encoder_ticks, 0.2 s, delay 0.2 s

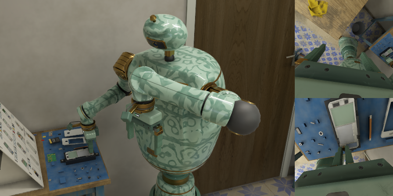R joints -34 36 14 134 75 -115 79, 201 -369 52, -1 1 -100, -43 -90 0, 9. L joints 125 47 -91 119 -104 121 -148, 368 184 436, 0 0 -100, 0 -100 0, 110. Torso joints 357. Base. Camera 1017 880 1074, -62 -64 -45, -72 69 -1
1660,2457,2207,3570,2899,744,2945,9,3474,2580,1011,3396,868,3425,365,110,357,0,0,2048

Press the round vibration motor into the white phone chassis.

1663,2442,2205,3566,2886,742,2936,8,3476,2579,1011,3396,868,3427,364,110,356,0,0,2048
